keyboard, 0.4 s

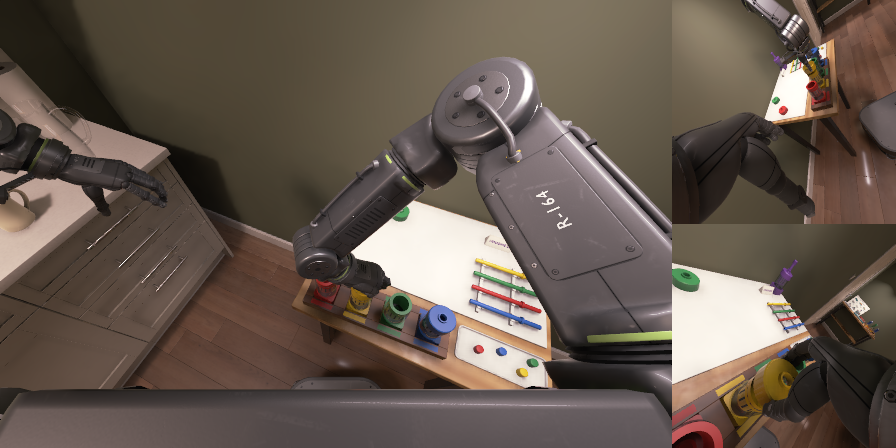R 63 551 220, 0 100 1, 100 0 0, 52, tips 12 9 105, 20 73 105, 6 74 105, -9 36 47, -18 35 43. L -389 390 311, -1 100 0, -97 -1 -26, 81, tips 13 10 103, 18 -89 104, 3 -90 105, -11 -90 102, -24 -88 86. Base. Head 0 55. Camera 1557, 0 82 57, 100 0 0

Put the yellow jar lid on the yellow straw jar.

R> a2 f10 w1 k1 x14
